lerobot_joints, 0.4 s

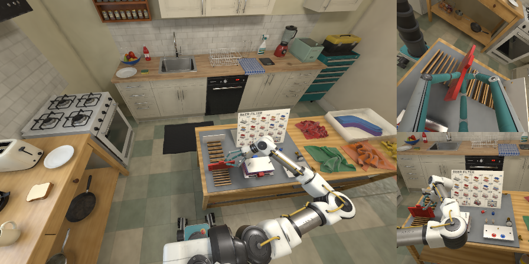R joints 96 83 -90 118 127 -70 29, 459 -258 130, 0 67 -74, 100 0 0, 3, tips 0 -12 198, 3 5 197, -4 5 197. Torso joints 339. Base. Camera 89 -20 997, 60 -6 -80, -11 -99 -1
{"j1.pos": 96.0, "j2.pos": 82.7, "j3.pos": -90.3, "j4.pos": 117.7, "j5.pos": 127.3, "j6.pos": -69.5, "j7.pos": 29.0, "grip.pos": 2, "thumb_x.pos": 0.0, "thumb_y.pos": -11.9, "thumb_z.pos": 197.8, "index_x.pos": 3.2, "index_y.pos": 4.7, "index_z.pos": 197.1, "middle_x.pos": -4.0, "middle_y.pos": 4.6, "middle_z.pos": 197.3, "t1.pos": 339.0, "forward.pos": 0.0, "left.pos": 0.0, "turn_left.pos": 0.0}

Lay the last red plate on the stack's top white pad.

{"j1.pos": 107.3, "j2.pos": 83.0, "j3.pos": -87.3, "j4.pos": 116.4, "j5.pos": 132.8, "j6.pos": -78.6, "j7.pos": 34.7, "grip.pos": 27, "thumb_x.pos": 0.0, "thumb_y.pos": 19.9, "thumb_z.pos": 182.9, "index_x.pos": -30.8, "index_y.pos": -18.2, "index_z.pos": 174.2, "middle_x.pos": 30.9, "middle_y.pos": -17.5, "middle_z.pos": 174.3, "t1.pos": 338.3, "forward.pos": 0.0, "left.pos": 0.0, "turn_left.pos": 0.0}
